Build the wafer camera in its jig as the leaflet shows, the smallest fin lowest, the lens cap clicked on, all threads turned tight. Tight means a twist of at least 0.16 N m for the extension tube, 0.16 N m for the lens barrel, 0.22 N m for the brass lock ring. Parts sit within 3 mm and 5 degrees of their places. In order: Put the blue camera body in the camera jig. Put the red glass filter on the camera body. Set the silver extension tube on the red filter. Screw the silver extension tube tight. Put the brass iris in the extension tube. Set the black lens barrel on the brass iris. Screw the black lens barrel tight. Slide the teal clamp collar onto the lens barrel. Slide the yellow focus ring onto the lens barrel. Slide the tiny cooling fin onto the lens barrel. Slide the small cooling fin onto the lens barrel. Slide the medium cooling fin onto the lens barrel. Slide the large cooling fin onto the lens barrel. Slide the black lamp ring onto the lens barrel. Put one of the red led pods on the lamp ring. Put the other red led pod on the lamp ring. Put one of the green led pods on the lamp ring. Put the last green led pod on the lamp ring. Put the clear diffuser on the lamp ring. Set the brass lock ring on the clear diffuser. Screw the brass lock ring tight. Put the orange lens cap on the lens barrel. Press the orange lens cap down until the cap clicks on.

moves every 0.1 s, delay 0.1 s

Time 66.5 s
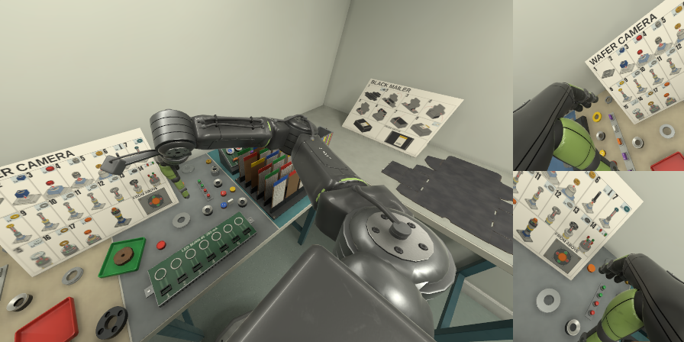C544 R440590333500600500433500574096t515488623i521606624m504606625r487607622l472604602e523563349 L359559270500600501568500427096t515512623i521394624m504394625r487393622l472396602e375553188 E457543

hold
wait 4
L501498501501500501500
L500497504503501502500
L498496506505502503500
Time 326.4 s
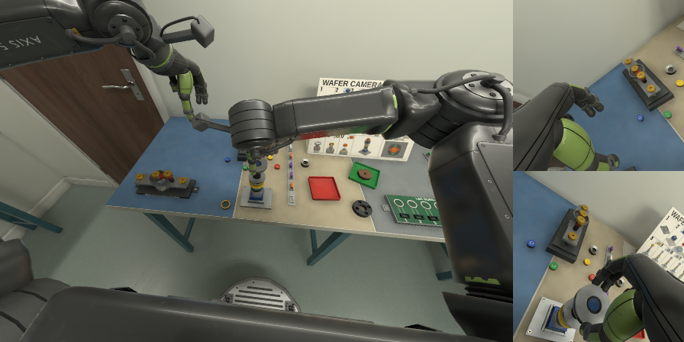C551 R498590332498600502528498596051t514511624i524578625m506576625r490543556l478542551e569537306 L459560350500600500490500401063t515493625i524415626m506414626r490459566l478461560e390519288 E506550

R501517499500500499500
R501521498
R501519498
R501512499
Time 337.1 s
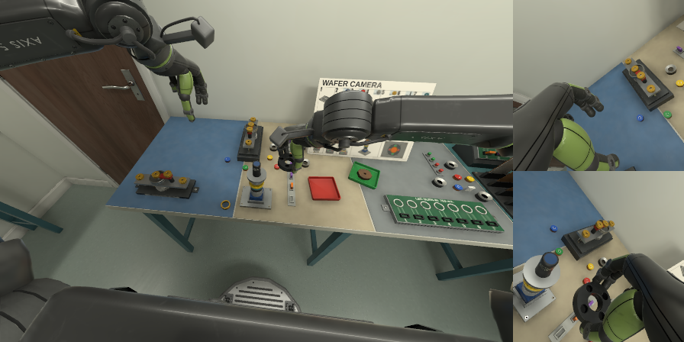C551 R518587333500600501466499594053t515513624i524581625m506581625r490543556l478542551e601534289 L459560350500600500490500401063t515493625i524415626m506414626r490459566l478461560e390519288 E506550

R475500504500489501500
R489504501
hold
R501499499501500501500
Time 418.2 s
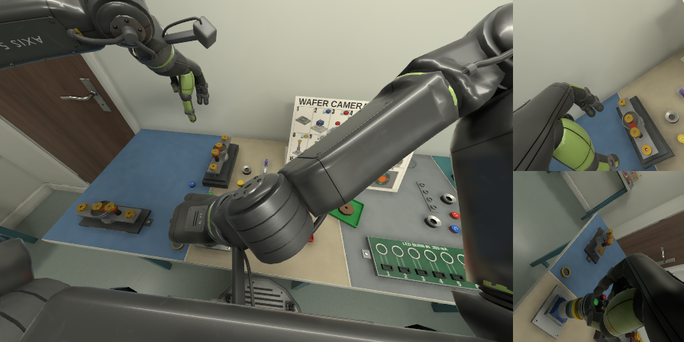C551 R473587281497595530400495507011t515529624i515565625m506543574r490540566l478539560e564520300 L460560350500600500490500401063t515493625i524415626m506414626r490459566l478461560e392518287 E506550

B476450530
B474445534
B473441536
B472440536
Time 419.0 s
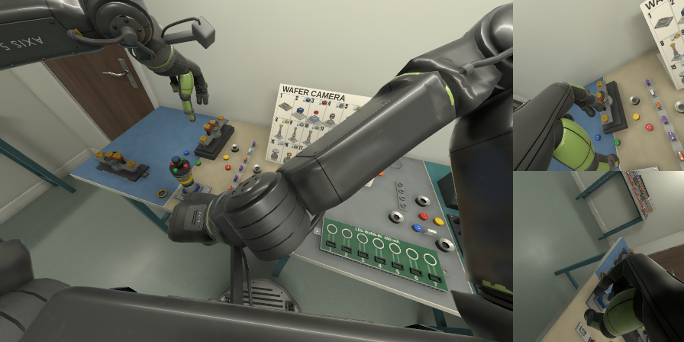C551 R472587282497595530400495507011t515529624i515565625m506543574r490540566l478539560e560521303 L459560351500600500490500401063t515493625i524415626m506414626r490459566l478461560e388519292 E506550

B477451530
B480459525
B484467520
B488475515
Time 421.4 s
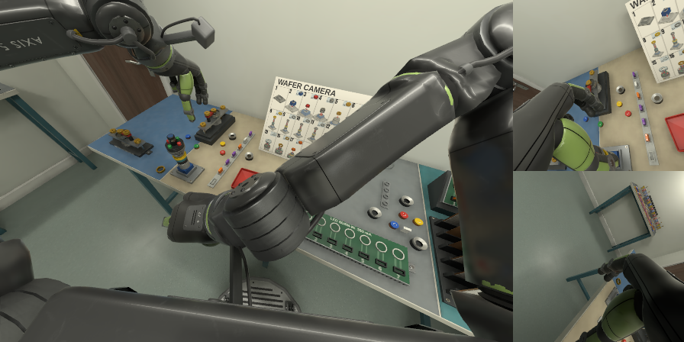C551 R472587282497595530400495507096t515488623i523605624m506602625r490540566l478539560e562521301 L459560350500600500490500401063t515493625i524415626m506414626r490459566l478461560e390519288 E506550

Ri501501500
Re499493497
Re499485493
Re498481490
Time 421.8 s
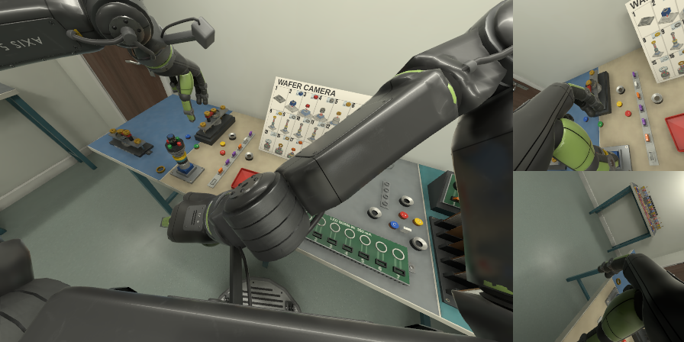C551 R472587282497595530400495507096t516488623i524606624m506606625r490540566l478539560e562517300 L459560350500600500490500401063t515493625i524415626m506414626r490459566l478461560e390519288 E506550

R501495499t499514501i500487501m500490500e500481489
R501484499i500485501m500488500e504481488
R501470499500502500500t500507500i500492500m500488500
R501455500499506500500t500504500i500497500m500495500
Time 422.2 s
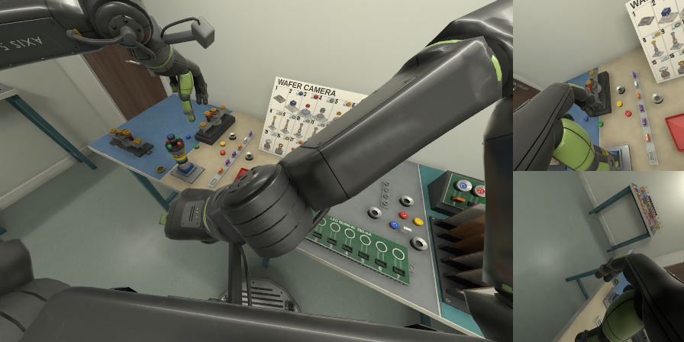C551 R472582282497595530400495507079t515500624i524592625m506596625r490540566l478539560e562511296 L459560350500600500490500401063t515493625i524415626m506414626r490459566l478461560e390519288 E506550

R501445500498510500500t500505500i500498500m500499500
R500440499498511500500t500503500i500499500m500498500
R499439498499511500500
R500440499499512500500t500499500
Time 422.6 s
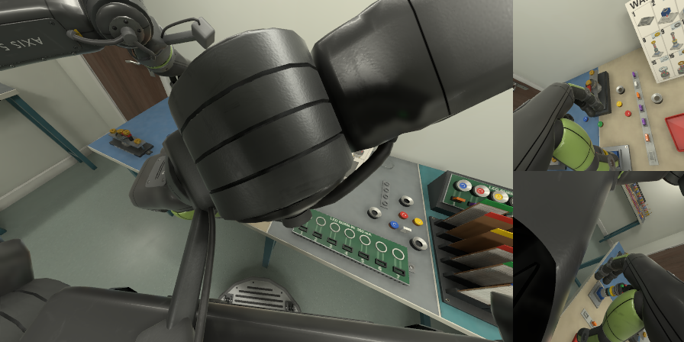C551 R472555282502596528403495523074t515503624i524591625m506592625r490540566l478539560e567498284 L459560350500600500490500401063t515493625i524415626m506414626r490459566l478461560e390519288 E506550

R500440500498512500500e500481478
R500440500498511500500e497482478
R500440499499511500500e493483480
R501440499499511500500e490484481
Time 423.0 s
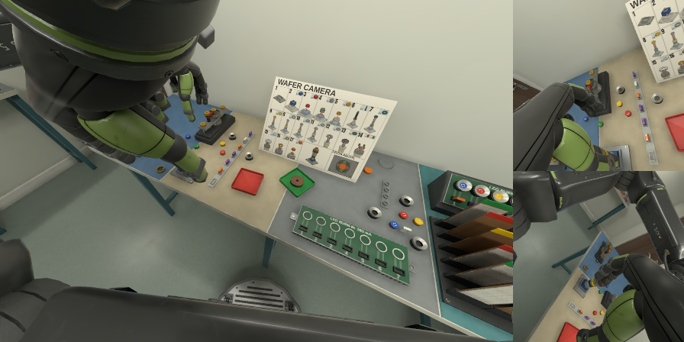C551 R472529282506597525408495540074t515503624i524592625m506591625r490540566l478539560e566490275 L459560351500600500490500401063t515493625i524415626m506414626r490459566l478461560e390519288 E506550

R507445502498512501500e492489486
R521459506498512501500
R535479510499511500500
R545504513499511501500
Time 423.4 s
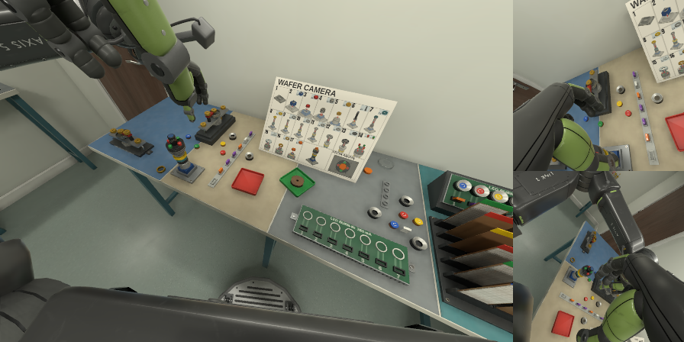C551 R480512285509597521417496555074t515503624i524592625m506591625r490540566l478539560e569487270 L459560351500600500490500401063t515493625i524415626m506414626r490459566l478461560e391519288 E506550

R549524513499512501500
R550532513499512501500
R549532513499511500500e543519496
R548532513498511500500e542521493
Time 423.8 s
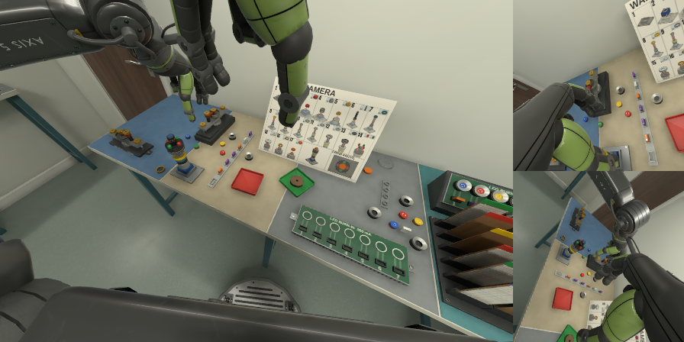C551 R501524291510598517428496569074t515503624i524592625m506591625r490540566l478539560e588495269 L459560351500600500490500401063t515493625i524415626m506414626r490459566l478461560e390519288 E506550

R547532513498511501500e541524492
R547532513499511501500e540527491
R549531513499512501500e538530488
R549531513499512501500e536532486
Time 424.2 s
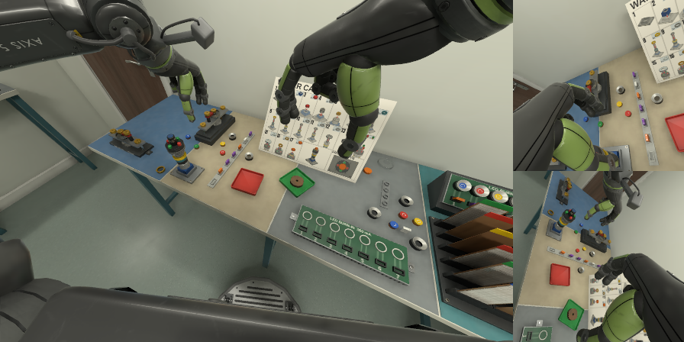C551 R519537296511598513439496579074t515503624i524592625m506591625r490540566l478539560e602504267 L459560351500600500490500401063t515493625i524415626m506414626r490459566l478461560e390519288 E506550

R548531513499511501500e535534483
R547531513499511501500e532535481
R547531515499511501500e528536479
R547530518499511501500
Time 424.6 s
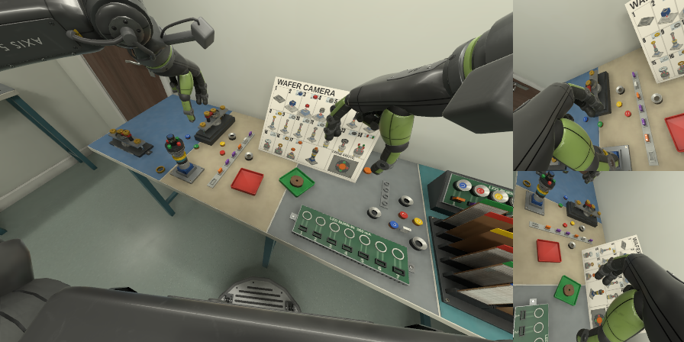C551 R542553303511599509455497589074t515503624i524592625m506591625r490540566l478539560e620522257 L459560351500600500490500401063t515493625i524415626m506414626r490459566l478461560e389519288 E506550

R545529522500511501500
R543528527500512501500
R541526530500512501500
R541525532500511501500
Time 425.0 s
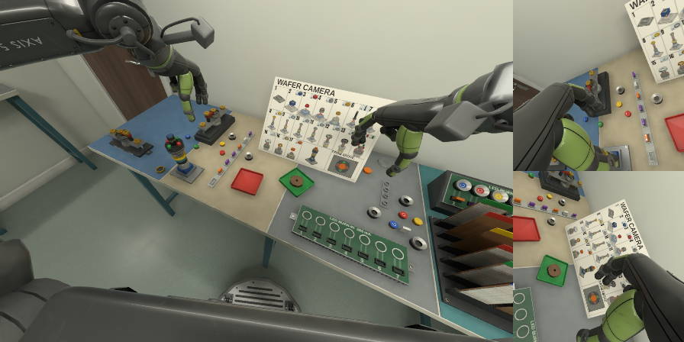C551 R562566315509599506472497596074t515503624i524592625m506591625r490540566l478539560e627536249 L459560351500600500490500401063t515493625i524415626m506414626r490459566l478461560e389519288 E506550

R540525533500511501500
R540525534500512501500
R540525534500512501500
R540525534500511502500e500507503
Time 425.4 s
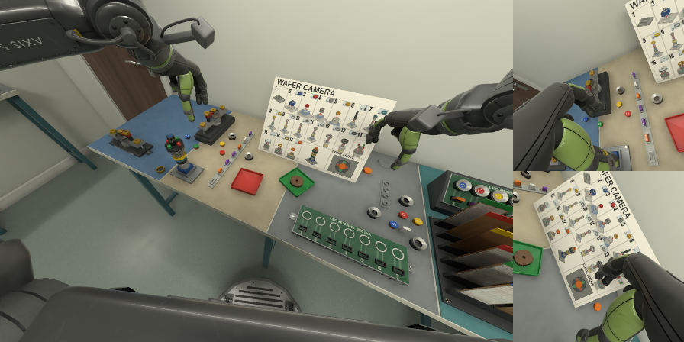C551 R580578329508600503489498599074t515503624i524592625m506591625r490540566l478539560e629543247 L459560351500600500490500401063t515493625i524415626m506414626r490459566l478461560e389519288 E506550

R540524535501511502500e499505506
R540524535501511501500e498504510
R540524534501512501500e497503513
R540524535501512502500
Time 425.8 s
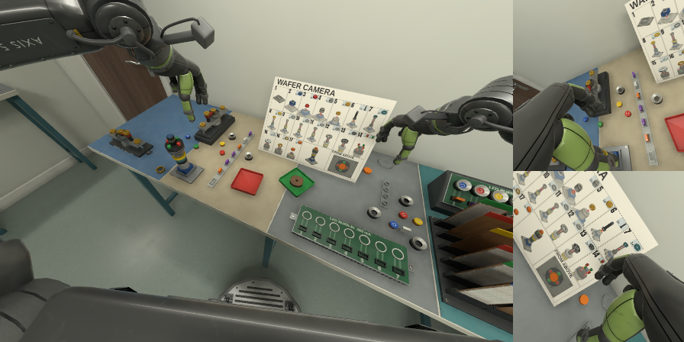C551 R598590344506600501506499600074t515503624i524592625m506591625r490540566l478539560e628545251 L459560350500600500490500401063t515493625i524415626m506414626r490459566l478461560e389519288 E506550

R540524535501511502500
R540524535501511501500
R539524535501512501500
R539524535502512501500
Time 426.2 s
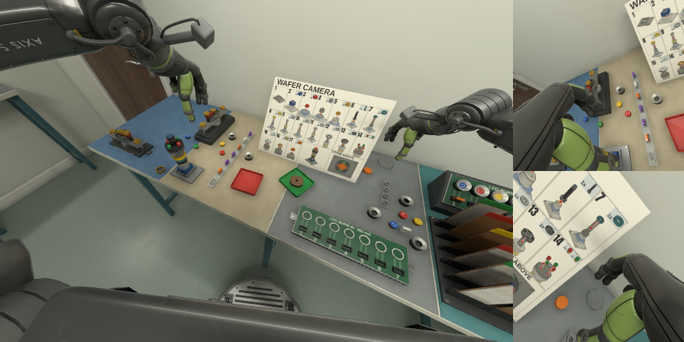C551 R614600356504600500521500598074t515503624i524592625m506591625r490540566l478539560e626547257 L459560350500600500490500401063t515493625i524415626m506414626r490459566l478461560e389519288 E506550

R538526535502511502500
R535530533502511502500
R528534527502511501500
R515535516502508501500
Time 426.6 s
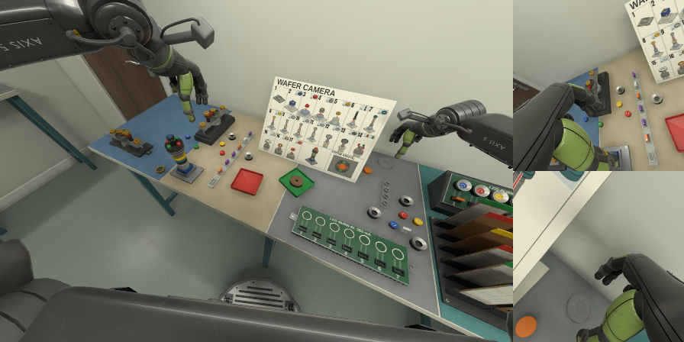C551 R632616371501600500539500592074t515503624i524592625m506591625r490540566l478539560e618554273 L459560350500600500490500401063t515493625i524415626m506414626r490459566l478461560e389519288 E506550

R503529507502505500500
R498514503
R498501501501501500500
hold
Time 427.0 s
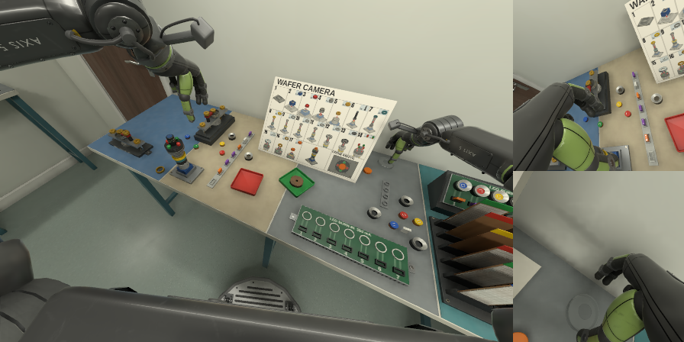C551 R634624373501600501543499590074t515503624i524592625m506591625r490540566l478539560e616557276 L459560350500600500490500401063t515493625i524415626m506414626r490459566l478461560e389519287 E506550

hold
hold
hold
R498498500
R497497500
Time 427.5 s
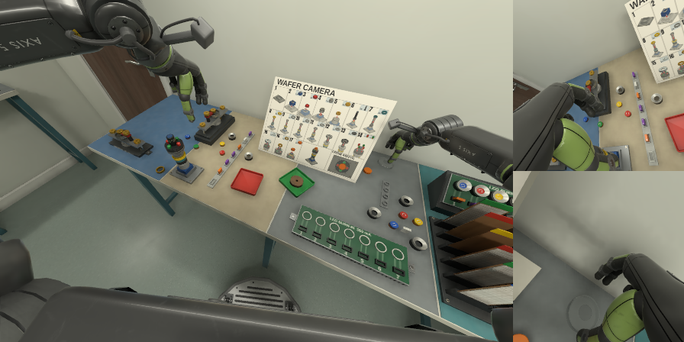C551 R634624373501600501543498590074t515503624i524592625m506591625r490540566l478539560e616557276 L459560350500600500490500401063t515493625i524415626m506414626r490459566l478461560e389519288 E506550

hold
hold
R499499499
hold
R501503497
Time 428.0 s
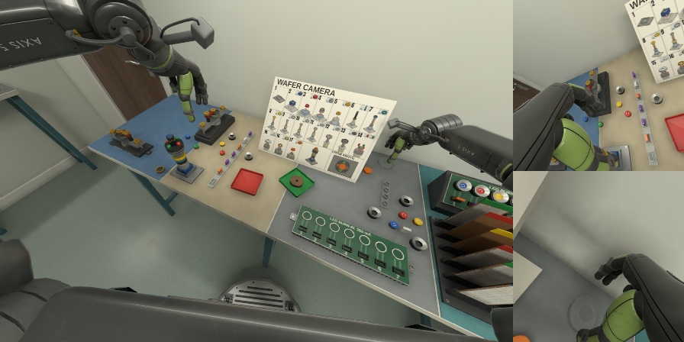C551 R633623373501600501543498590074t515503624i524592625m506591625r490540566l478539560e616557276 L459560350500600500490500401063t515493625i524415626m506414626r490459566l478461560e389519288 E506550

R505513493
R507519492
R503519495e497505504
R500515498e496505505
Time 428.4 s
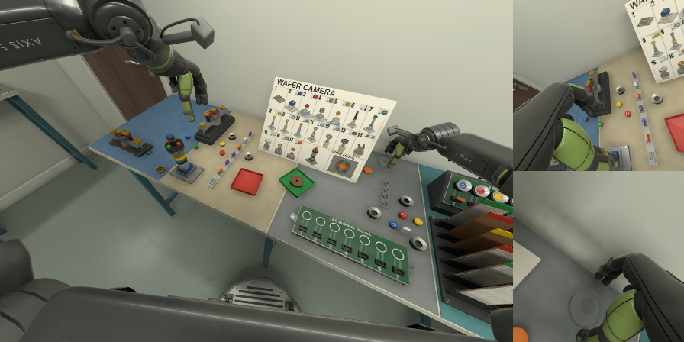C551 R635630371501600501543499590074t515503624i524592625m506591625r490540566l478539560e616560275 L459560350500600500490500401063t515493625i524415626m506414626r490459566l478461560e389519288 E506550

R499511499
R499508499
R499503499
R499502498
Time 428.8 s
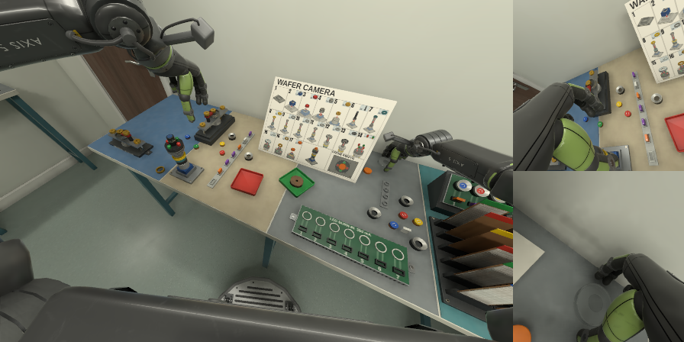C551 R635635371501600501543498590074t515503624i524592625m506591625r490540566l478539560e615562277 L459560350500600500490500401063t515493625i524415626m506414626r490459566l478461560e389519288 E506550

hold
R499500499
hold
hold
R499498499t500506500i500495500m500495500
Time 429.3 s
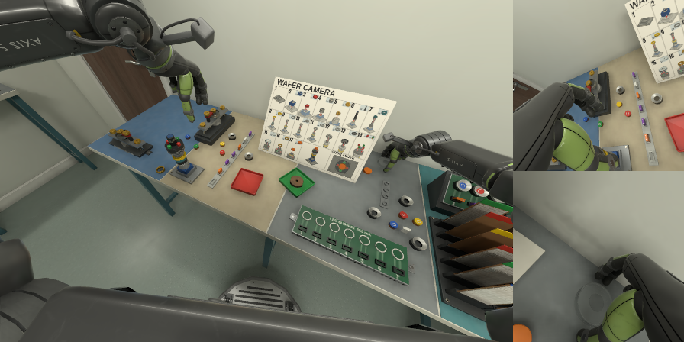C551 R635635371501600501543498590074t515503624i524592625m506591625r490540566l478539560e615562277 L459560350500600500490500401063t515493625i524415626m506414626r490459566l478461560e389519288 E506550

R499497499
Rt500506500i500495500m500495500
Rt500505500i500495500m500495500
Rt500505500i500495500m500495500
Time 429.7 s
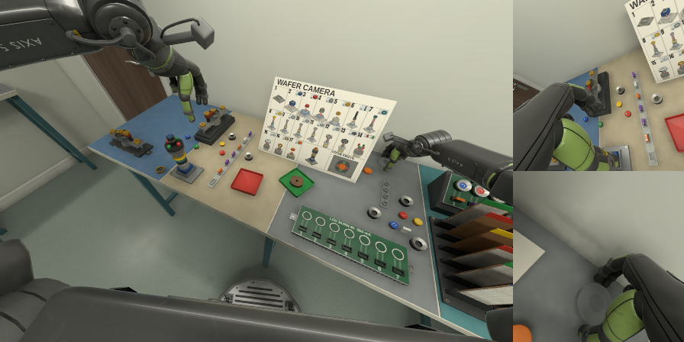C551 R635635371501600501543498590061t515509624i524585625m506585625r490540566l478539560e615562277 L459560350500600500490500401063t515493625i524415626m506414626r490459566l478461560e389519288 E506550

Rt500505500i500495500m500495500
Rt500504500i500495500m500495500
Rt500499500i500495500m500501500
Rt500503500i500499500m500499500
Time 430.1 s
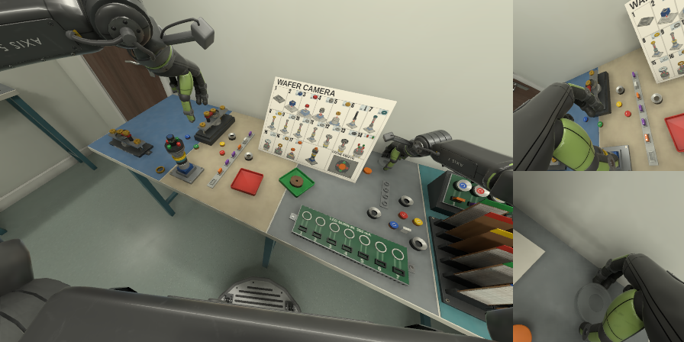C551 R635635371501600501543498590056t515511624i524580625m506582625r490540566l478539560e615562277 L459560350500600500490500401063t515493625i524415626m506414626r490459566l478461560e389519288 E506550

Rt500509500i500498500m500497500r500500498l501500499
Rt501516499i499496500m500493499r500500497l501500497
Rt501516498i499494499
Ri499492499m500491498r500500497l501500497
